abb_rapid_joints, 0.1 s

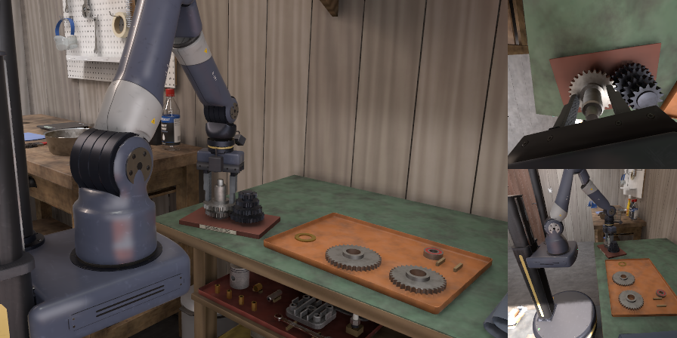R joints -19 33 105 0 43 -11, 416 114 64, 0 1 -100, 50 -86 -1, 54. Torso joints 525. Base. Camera -332 -749 422, 69 68 -24, 71 -71 2
MoveAbsJ [-18.7,32.5,104.9,0.1,42.7,-11.5], vmax, fine, tool0;
g_MoveTo 53.5;
Set_torso [524.9];
Set_base [0.0,0.0,0.0];

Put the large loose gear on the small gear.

MoveAbsJ [-18.6,31.9,104.9,0.1,43.3,-11.6], vmax, fine, tool0;
